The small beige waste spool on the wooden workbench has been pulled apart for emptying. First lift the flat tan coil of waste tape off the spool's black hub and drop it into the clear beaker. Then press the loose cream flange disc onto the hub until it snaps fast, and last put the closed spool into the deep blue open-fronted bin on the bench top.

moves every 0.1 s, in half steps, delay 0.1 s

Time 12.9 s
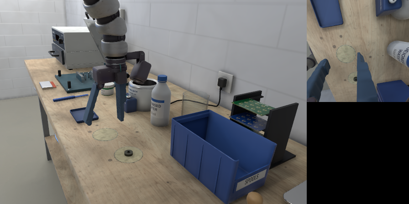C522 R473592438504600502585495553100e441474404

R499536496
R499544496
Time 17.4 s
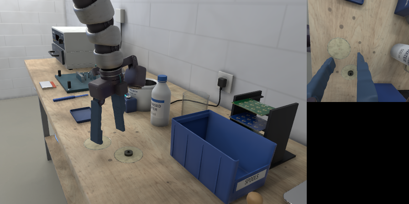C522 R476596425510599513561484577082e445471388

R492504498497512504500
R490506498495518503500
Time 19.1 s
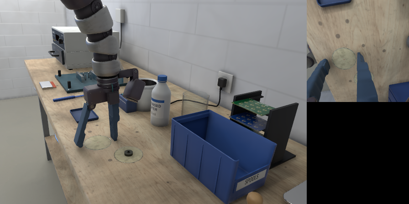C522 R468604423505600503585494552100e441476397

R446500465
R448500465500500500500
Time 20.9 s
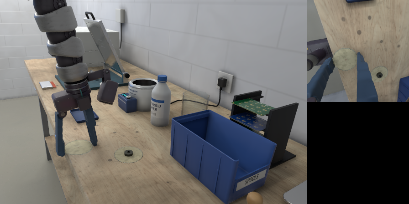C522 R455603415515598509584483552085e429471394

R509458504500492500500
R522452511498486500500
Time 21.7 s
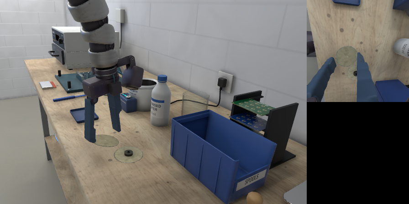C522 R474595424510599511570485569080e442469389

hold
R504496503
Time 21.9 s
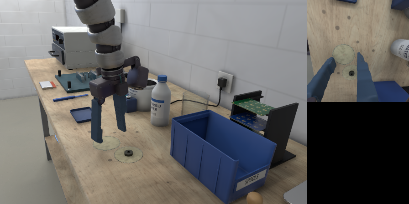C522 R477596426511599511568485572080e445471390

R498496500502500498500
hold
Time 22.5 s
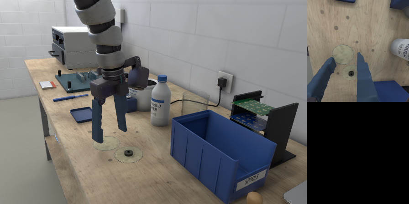C522 R477597426510599510570485570085e445472390

R498512491495520507500
R496512491493520507500
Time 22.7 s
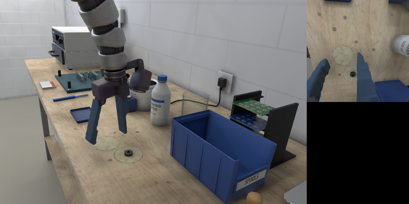C522 R477598425508599509576488564100e446473391

R497512493493520505500
R501512496495516503500
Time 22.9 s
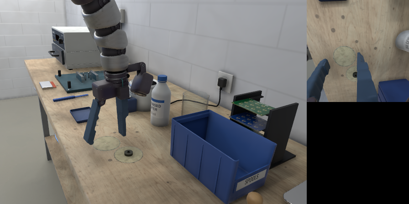C522 R477600424506600504582493557100e447476394

R499514496497512504500
R497514495
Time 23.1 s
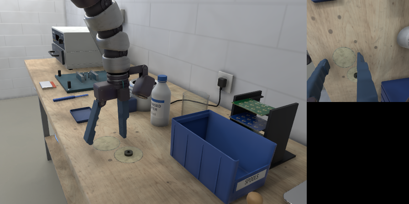C522 R477602424505600503584494554100e447477395

R497514495
R498508498
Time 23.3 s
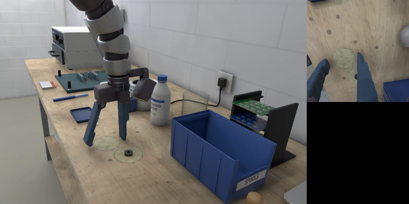C522 R477604424504600503585495553100e448479396

R498502498
hold
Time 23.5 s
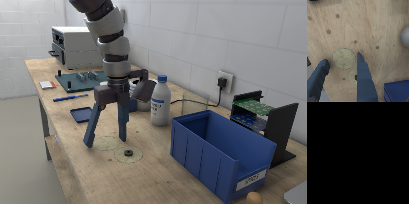C522 R477604424504600503585495553100e448479396

hold
R484502489
R468502477500500498500
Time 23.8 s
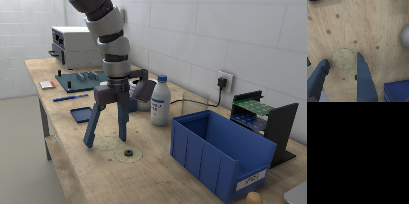C522 R477604424504600503585495553100e448479395

R449502467
R444502464500500498500
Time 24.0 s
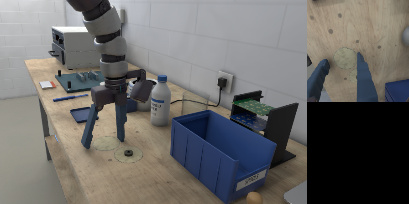C522 R474604422505600503585494553100e446478394

R442502462
R442502462
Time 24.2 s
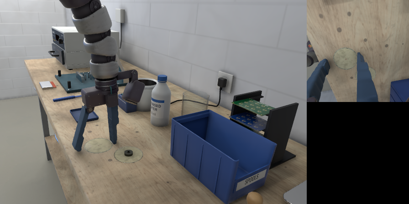C522 R469604419506600504585492552100e443475393

R449502467500500500500
R460502474500500498500
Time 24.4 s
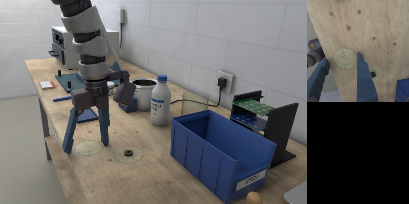C522 R462604415507600504585492552100e440473392

R478502485506500491500
R489500492509500484500
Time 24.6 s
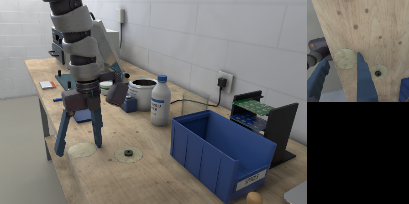C522 R458604412508600505585490552100e436472391

R498500498507500487500
hold
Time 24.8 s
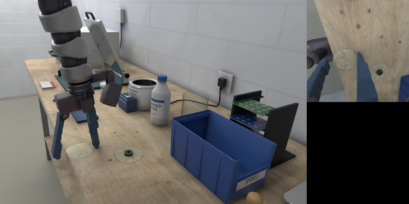C522 R457604412515598509584482551100e431471391

hold
R500500500500498500483
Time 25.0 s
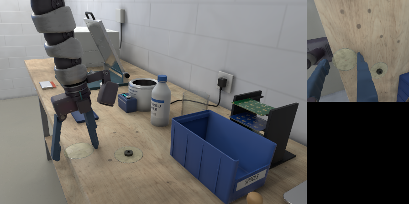C522 R457604411517598510584481551100e430471392

hold
R500500500500500500500
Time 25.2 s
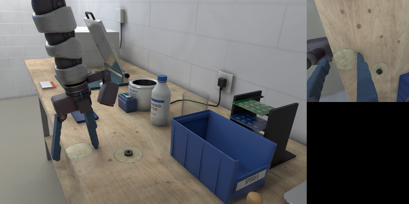C522 R457604411516598510583481552096e430471391

R502500500500500500496
hold
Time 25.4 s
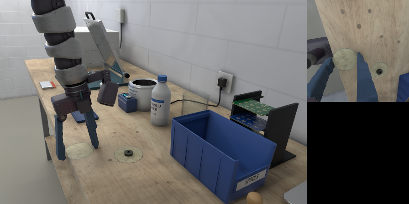C522 R457604411516598510583481552086e430471391

hold
R502492500
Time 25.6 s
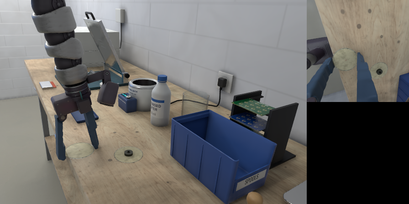C522 R457604411516598510583481552086e431471391

R502484500
R505474503
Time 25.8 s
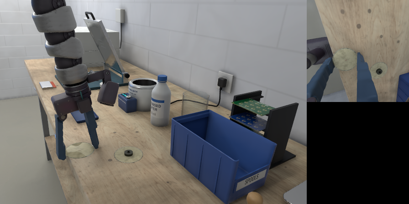C522 R457604411516598510583481552085e430471391

R509470506
R515478509
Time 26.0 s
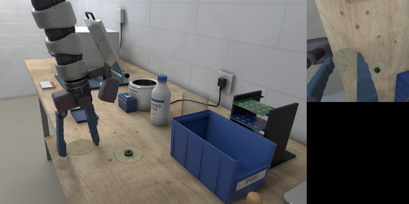C522 R458601412516598510583481552085e430469390

R516488509
R511494506
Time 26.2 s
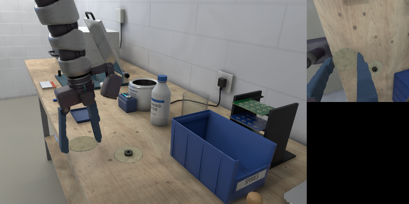C522 R460599414516598510583481552085e431467390

hold
hold
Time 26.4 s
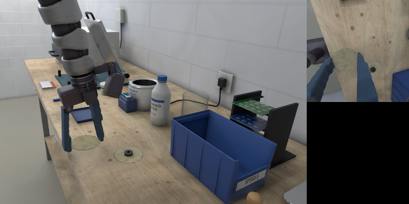C522 R461599414516598510583481552085e431467390

hold
hold
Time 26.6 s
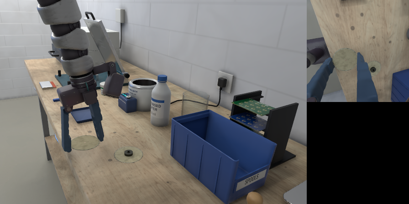C522 R461599414516598510583481552085e431467390

R511496498500496500500
R525496497500492502500
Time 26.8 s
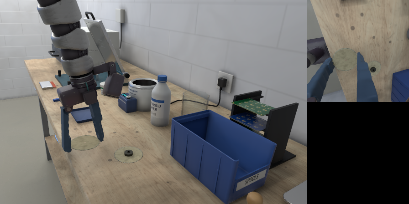C522 R462599414516598510583481553085e432467389

R537496497500488502500
R546494497500484500500
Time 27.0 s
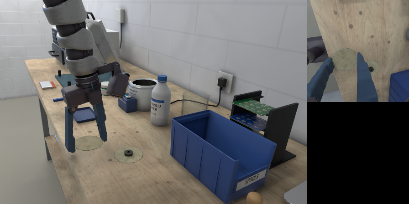C522 R466599413514598510580482557085e437468387

R556492497500480500500
R562492496500478500500
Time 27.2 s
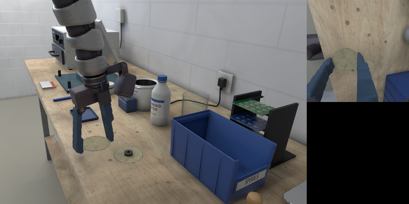C522 R472598413513599511576483563085e443469383

R568490497500476500500
R568492497500478500500
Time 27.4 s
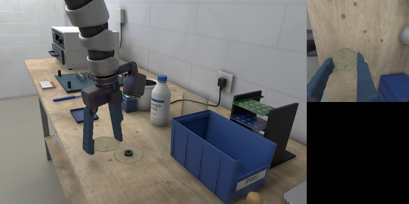C522 R479597413511599512570484570085e449470379

R560500498498482498500
R547506497498484498500
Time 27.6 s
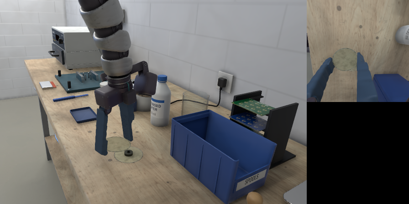C522 R485597412509599513566484574085e452472377

R535510499
R523518498
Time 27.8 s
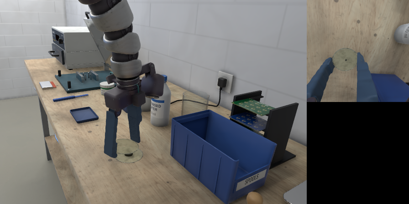C522 R490598412509599513562484577085e455474376

R510518500
R502512500
